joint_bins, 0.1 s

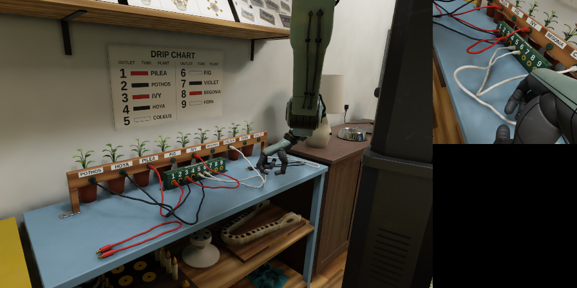R joints 73 31 49 35 -96 -95, 329 -439 814, -9 18 -98, 91 41 0, 11, tips 22 35 129, 23 77 131, 8 52 90, -13 48 80. Torso joints 744. Base. Camera -109 573 1263, 56 -78 -28, -81 -59 1

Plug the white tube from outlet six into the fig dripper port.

128 130 133 128 122 131 23 128 128 128 128 128 128 128 128 128 128 128 128 128 128 128 128
